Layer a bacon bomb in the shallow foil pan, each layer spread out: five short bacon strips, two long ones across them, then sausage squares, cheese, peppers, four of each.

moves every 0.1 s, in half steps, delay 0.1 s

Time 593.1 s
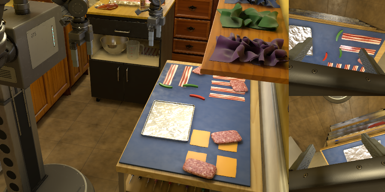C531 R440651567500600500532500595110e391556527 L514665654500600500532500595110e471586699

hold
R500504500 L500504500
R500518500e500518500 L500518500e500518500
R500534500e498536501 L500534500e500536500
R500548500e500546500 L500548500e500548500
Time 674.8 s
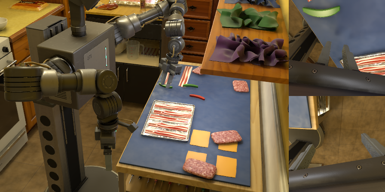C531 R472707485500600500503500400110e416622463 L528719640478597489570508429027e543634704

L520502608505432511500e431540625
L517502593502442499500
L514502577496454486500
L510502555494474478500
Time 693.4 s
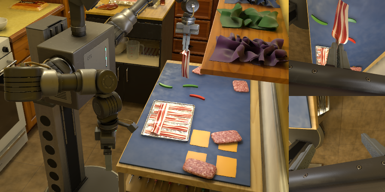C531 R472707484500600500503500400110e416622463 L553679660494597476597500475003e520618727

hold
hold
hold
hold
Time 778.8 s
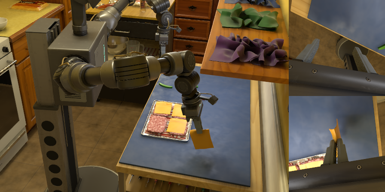C531 R555705522529595492473500404005e491624488 L527706706500600500499500400080e489626752

hold
hold
hold
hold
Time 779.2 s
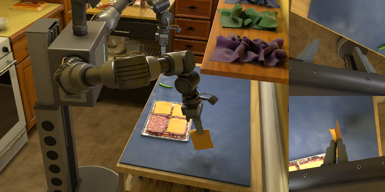C531 R555705522529596492473500404005e491624488 L527706706500600500499500400080e489626752

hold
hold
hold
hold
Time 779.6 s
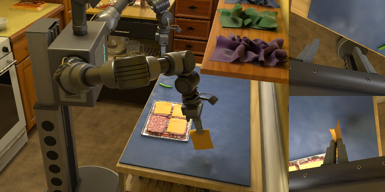C531 R555705522529596492473500404005e491624488 L527706706500600500499500400080e489626752

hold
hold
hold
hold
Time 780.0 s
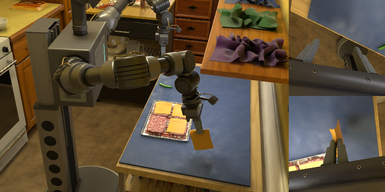C531 R555705522529596492473500404005e491624488 L527706706500600500499500400080e489626752

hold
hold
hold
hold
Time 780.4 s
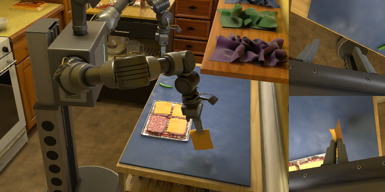C531 R555705522529596492473500404005e491624488 L527706706500600500499500400080e489626752

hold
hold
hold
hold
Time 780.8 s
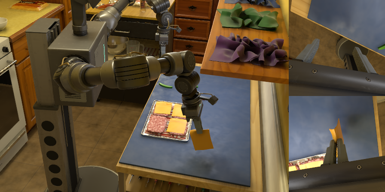C531 R555705522529596492473500404005e491624488 L527706706500600500499500400080e489626752

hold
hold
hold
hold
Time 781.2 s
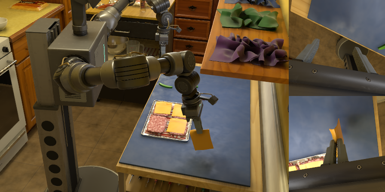C531 R555705522529596492473500404005e491624488 L527706706500600500499500400080e489626752

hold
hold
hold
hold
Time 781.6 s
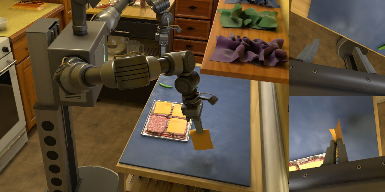C531 R555705522529596492473500404005e491624488 L527706706500600500499500400080e489626752

R498500501
R494498505
R484496512501500502500
R469494523502498504500
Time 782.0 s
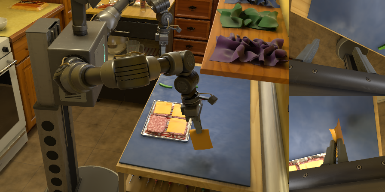C531 R554705522529596492473500404005e491624488 L527706706500600500499500400080e489626752

R453492536502498508500
R434490548501498513500e497474512
R422488561503498516500e493456523
R414490567504496518500e495456527
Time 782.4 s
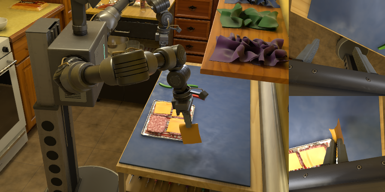C531 R543703530523597494474500403005e490621489 L527706705500600500499500400080e489626752

R411492568504496518500e498468525
R412496568504496518500e505478524
R418500565504496518500e509482524
R432502558505498515500e512486525
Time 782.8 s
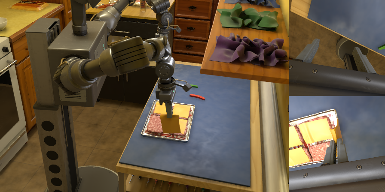C531 R525702544511599497477499403005e490613495 L527706706500600500499500400080e489626752

R447506551503498512500
R465512547
R483518543503500505500
R498528543
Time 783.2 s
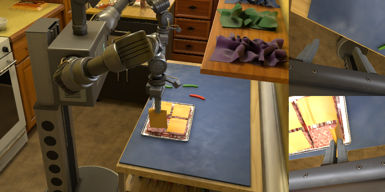C531 R515703555505600498478499402005e493611501 L527706706500600500499500400080e489626752

R508536545502500504500
R511548548502500504500
R511554548502500504500
R509556542
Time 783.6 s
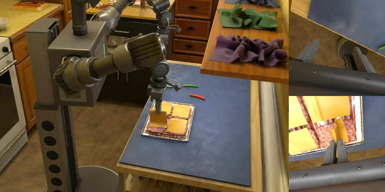C531 R517712565501600500478500402005e502616509 L527706706500600500499500400080e489626752

R506550531501500502500
R504542518
R502530508500500500521
R502516504
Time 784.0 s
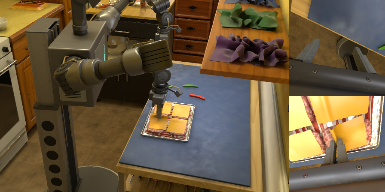C531 R518722570500600500478500402005e510624516 L527706706500600500499500400080e489626752

hold
hold
hold
hold
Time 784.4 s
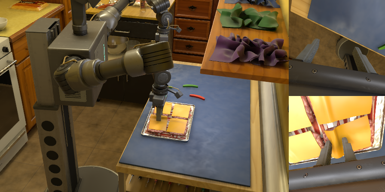C531 R518723571500600500478500402026e511625517 L527706706500600500499500400080e489626752

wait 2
R498476496 L500506476500506500460
R498452490 L502514448500512500460
R495446465502508499500 L502518424500522500460
R491458438502516499500 L501520413500530500470
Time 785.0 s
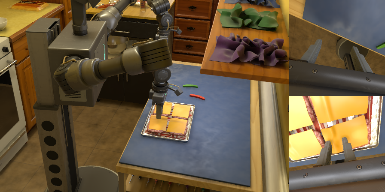C531 R518718570500600500478500402026e509622515 L528708701500600500495500400062e493625749

R487474416500526500500 L502522406500534500500e562482434
R486484405498532501500 L502524406500536500500e562484425
R486490405500534500500 L503524408500536500500e561490423
R485490403500536500500 L504522410497538499500e556498423
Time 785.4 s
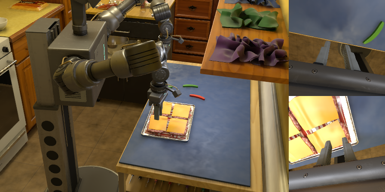C531 R516712554501600500462500408026e498619500 L528713682500600501472500404032e506621735

R484488404500536500500 L503522408497538499500
R484490404498534501500 L501522413500534500500
R485488403498536501500 L500520425500524500500
R486490405500536500500e424506443 L501516442498512501500
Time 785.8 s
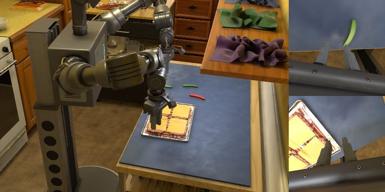C531 R513709534501600500440501420026e484622483 L529717663500600500447500415032e518621718

R484490406500534500500e421496453 L503508468497504499500
R484488410500532500500 L500502491499502498500
R487490426498522501500
R492494444498512501500
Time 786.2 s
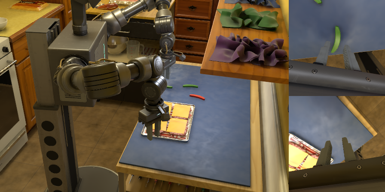C531 R510707514501600501422501438026e468624471 L529720655500600500442500418032e522623710

R498496468
hold
hold
hold
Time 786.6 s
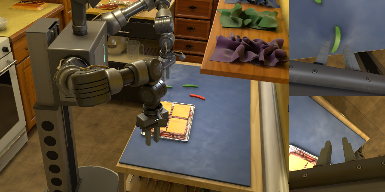C531 R509706506500600500418500442026e463626468 L529720655500600500442500418032e522622710

hold
hold
L500518500500494500500
L501538502500488500500
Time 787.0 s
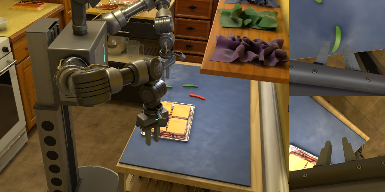C531 R509706506500600500419500442026e463626468 L529720655500600500442500418032e522622710

L503550501501490502500
L503546501
L502530499e510518493
Le503502496
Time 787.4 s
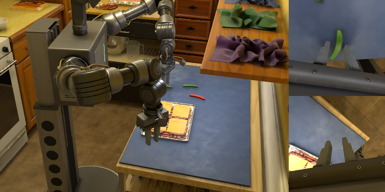C531 R509706507500600500419500442026e463626468 L530728656500600500447500415032e525629709

L499498498499500498500
L498498501499500498497
L498500501500500500500
hold
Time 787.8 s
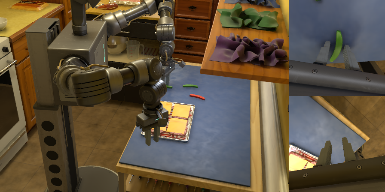C531 R509706506500600500419500442026e463626468 L530730655500600500447500415032e526629708

L500500500500500500497
hold
L500500500500500500497
hold
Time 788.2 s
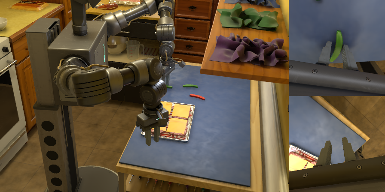C531 R509706506500600500419500442026e463626468 L529730655500600500447500415026e526629708

L500500500500500500497
hold
L500500500500500500497
hold
hold
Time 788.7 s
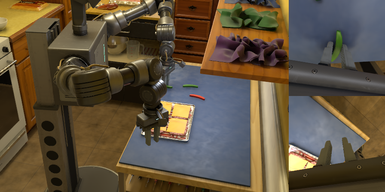C531 R509706506500600500419500442026e463626468 L530730655500600500447500415019e526629708

L500496500
L500484500
L500468500
L498452501
